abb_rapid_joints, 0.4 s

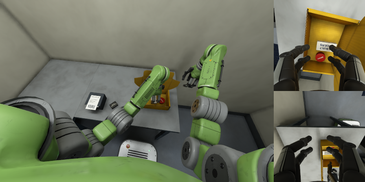R joints 11 16 73 18 134 140 -68, 587 -266 177, -1 14 -99, -100 -8 0, 40, tips 19 -28 147, 18 28 147, -18 28 147, -18 -28 147. L joints -33 -1 59 55 121 147 -12, 467 -51 109, 1 -1 -100, 97 24 1, 52, tips 18 34 146, 18 -34 146, -18 -34 146, -18 34 146. Torso joints 765. Base. Head 10 58. Camera 102 10 747, 52 9 -85, 17 -98 0
T_ROB_R: MoveAbsJ [11.4,16.1,72.6,18.5,133.9,140.5,-67.5], vmax, fine, tool0;
T_ROB_R: g_MoveTo 40.0;
T_ROB_R: Set_thumb [18.5,-27.8,146.7];
T_ROB_R: Set_index [18.4,28.2,146.9];
T_ROB_R: Set_middle [-18.4,27.9,146.5];
T_ROB_R: Set_ring [-18.4,-27.9,146.8];
T_ROB_L: MoveAbsJ [-32.6,-1.2,59.3,55.2,121.3,146.6,-12.4], vmax, fine, tool0;
T_ROB_L: g_MoveTo 52.2;
T_ROB_L: Set_thumb [18.4,33.9,146.3];
T_ROB_L: Set_index [18.4,-34.3,146.1];
T_ROB_L: Set_middle [-18.4,-34.0,146.3];
T_ROB_L: Set_ring [-18.4,33.7,146.5];
Set_torso [765.0];
Set_base [0.0,0.0,0.0];
Set_head [10.1,57.9];

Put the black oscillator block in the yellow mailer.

T_ROB_R: MoveAbsJ [11.5,16.1,72.5,18.5,134.0,140.3,-67.5], vmax, fine, tool0;
T_ROB_R: g_MoveTo 40.2;
T_ROB_R: Set_thumb [18.5,-28.2,147.0];
T_ROB_R: Set_index [18.4,27.5,147.1];
T_ROB_R: Set_middle [-18.4,28.3,146.7];
T_ROB_R: Set_ring [-18.4,-28.3,146.8];
T_ROB_L: MoveAbsJ [-20.0,-23.9,72.9,66.2,114.7,154.1,-16.8], vmax, fine, tool0;
T_ROB_L: g_MoveTo 52.7;
T_ROB_L: Set_thumb [18.4,34.3,146.3];
T_ROB_L: Set_index [18.4,-34.9,146.2];
T_ROB_L: Set_middle [-18.4,-34.6,146.4];
T_ROB_L: Set_ring [-18.4,34.2,146.2];
Set_base [0.1,0.0,0.0];
Set_head [10.0,57.9];
